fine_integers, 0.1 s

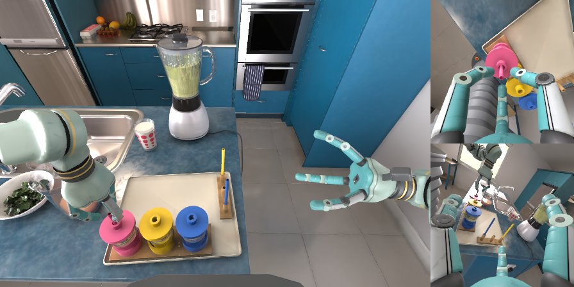R 392 -210 292, 21 98 0, 98 -21 0, 142, tips 0 -82 146, 71 41 147, -71 41 146. L 353 254 196, 0 0 -100, 100 -1 0, 34, tips 0 25 147, 22 -12 147, -22 -13 147. Base. Head 0 43. Camera 108 0 643, 73 0 -68, 0 -100 0
39239,-21002,29248,-13564,-11016,-13636,14210,0,-8202,14649,7103,4085,14672,-7084,4105,14640,35302,25361,19612,22300,22087,57,3413,0,2497,14664,2168,-1217,14714,-2196,-1267,14714,0,0,0,8,7501

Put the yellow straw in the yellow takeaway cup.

39235,-21020,29249,-13565,-11017,-13636,14210,0,-8146,14662,7133,4110,14673,-7065,4115,14611,37669,22343,22288,22310,22088,41,3409,0,2463,14653,2131,-1208,14708,-2148,-1250,14707,4,10,3,12,7500
